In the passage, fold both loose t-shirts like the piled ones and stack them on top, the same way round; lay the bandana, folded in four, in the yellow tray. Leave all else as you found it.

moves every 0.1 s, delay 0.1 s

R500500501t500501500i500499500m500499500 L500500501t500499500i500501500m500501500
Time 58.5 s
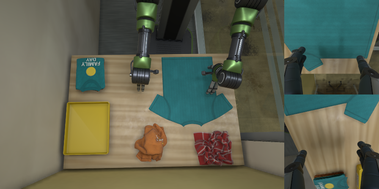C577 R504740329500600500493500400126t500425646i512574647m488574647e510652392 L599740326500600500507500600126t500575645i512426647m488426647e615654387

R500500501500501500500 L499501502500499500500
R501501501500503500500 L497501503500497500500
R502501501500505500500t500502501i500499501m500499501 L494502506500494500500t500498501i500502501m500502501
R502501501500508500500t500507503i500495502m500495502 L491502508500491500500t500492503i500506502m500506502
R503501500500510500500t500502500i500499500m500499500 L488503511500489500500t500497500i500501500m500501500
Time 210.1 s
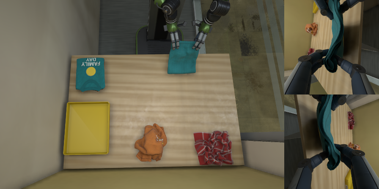C577 R553742377523559423501420440000t500493642i512510645m488510645e472682460 L583742378463556426499580560001t500507641i512489646m488488645e610674492

R490478497510504504500 L489479498510504503500
R489481498509504504500 L488481498510504503500
R489483498509504503500 L489483498509504503500m500514494
R491487499507503502500 L491487498507503503500
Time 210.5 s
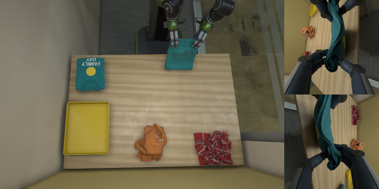C577 R549735377516569430501429430000t500493642i512510645m488510645e475683460 L579735377457563435499572570001t500507641i512489646m488488645e609677487

R493491499505502502500 L493491499505502503500i500515493
R496496500 L495495500503501502500
hold
R499500500
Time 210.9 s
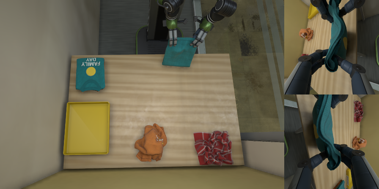C577 R547731376513574434501433426000t500493642i512510645m488510645e478684460 L577731377454565440499567574001t500507641i512489646m488488645e609679483

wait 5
R500500500 L500500500
R500494500e501493499 L500494500e500493500
R500485500e501484499 L500485500e500484500
R500476500e501477499 L500476501e500477500
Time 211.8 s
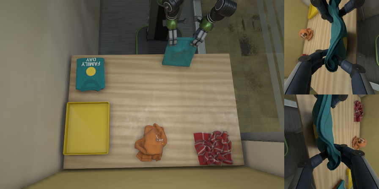C577 R547730376513574434501433426000t500493642i512510645m488510645e478681460 L577730377454565440499567574001t500507641i512489646m488488645e609677483

R500472501e501475499 L500472501e500475500
R500472501e501475499 L500472501e500475500
R500474501e501475499 L500474500e500475500
R500480500e501475500 L500480500e500475500
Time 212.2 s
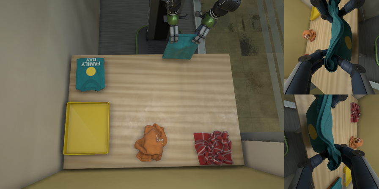C577 R547720377513574434501433426000t500493642i512510645m488510645e478672460 L577720377454565440499567574001t500507641i512489646m488488645e609668483

R500488500e500480500 L500488500e500480499
hold
hold
hold
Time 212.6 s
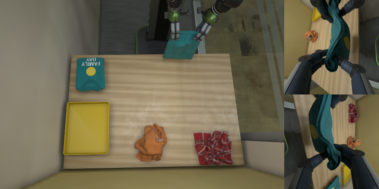C577 R547715376513574434501433426000t500493642i512510645m488510645e478667460 L577715377454565440499567574001t500507641i512489646m488488645e609662483

R500500500
hold
hold
hold
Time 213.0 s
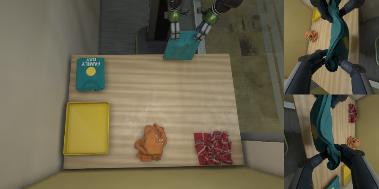C577 R547715376513574434501433426000t500493642i512510645m488510645e478667460 L577715377454565440499567574001t500507641i512489646m488488645e609663483

hold
hold
hold
hold
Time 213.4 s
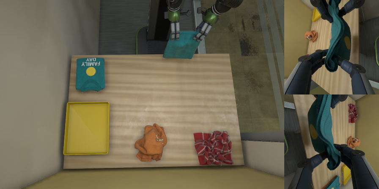C577 R547715376513573433501433426000t500493642i512510645m488510645e478667460 L577715377454565440499567574001t500507641i512489646m488488645e609663483

hold
hold
hold
hold
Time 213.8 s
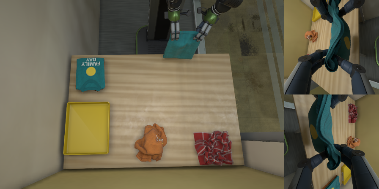C577 R547715376513573433501433426000t500493642i512510645m488510645e478667460 L577715377454565440499567574001t500507641i512489646m488488645e609663483

hold
hold
hold
hold
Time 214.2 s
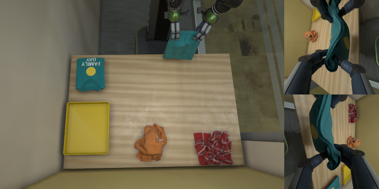C577 R547715376513573433501433426000t500493642i512510645m488510645e478667460 L577715377454565440499567574001t500507641i512489646m488488645e609663483

hold
hold
hold
hold
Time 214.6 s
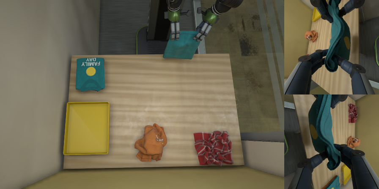C577 R547715376513573433501433426000t500493642i512510645m488510645e478667460 L577715377454565440499567574001t500507641i512489646m488488645e609663483

hold
hold
hold
hold
hold
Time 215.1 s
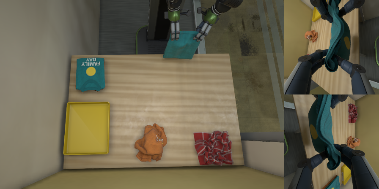C577 R547715376513573433501433426000t500493642i512510645m488510645e478667460 L577715377454565440499567574001t500507641i512489646m488488645e609663483

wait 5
R496501501501500501500 L497500502
R492501502 L492500503501499500500
R486500504501499501500 L486500506501499501500
R481500505501498501500 L480501508502498502500
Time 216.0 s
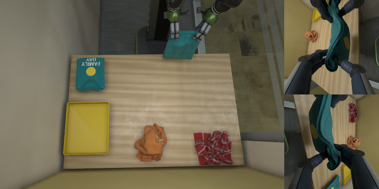C577 R546715377513574434502433425000t500493642i512510645m488510645e478667461 L576715377454565440499567574001t500507641i512489646m488488645e610662483

R475500506502497502500 L475501510502498502500
R472500506502497503500 L471501511502498502500
R470500506502497503500 L470500512502497503500
R470501506502498503500 L469500512502497503500
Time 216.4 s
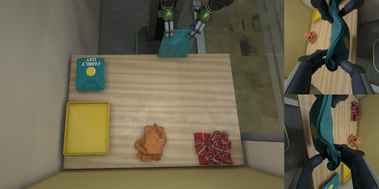C577 R538715379513576436505435424000t500493642i512510645m488510645e476665467 L567715380454566440496566575001t500507641i512489646m488488645e617662483

R470501507502498502500 L469500512502497503500
R470501507502498503500 L469500512502498503500
R470500506502497503500 L470500512503498503500
R470500506502497503500 L470500512503498503500
